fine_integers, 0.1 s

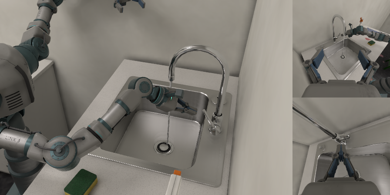R 748 45 131, 82 23 -52, -8 -86 -50, 0. L 453 407 358, 64 -73 -26, -75 -66 1, 96. Camera 736 -746 791, -15 78 -61, 98 19 0
74808,4484,13125,-23894,4272,-12223,0,45342,40691,35802,19664,-8824,15053,9598

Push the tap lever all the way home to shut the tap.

76581,4115,13242,-23888,4273,-12228,0,45373,40710,35777,19665,-8840,15061,9600
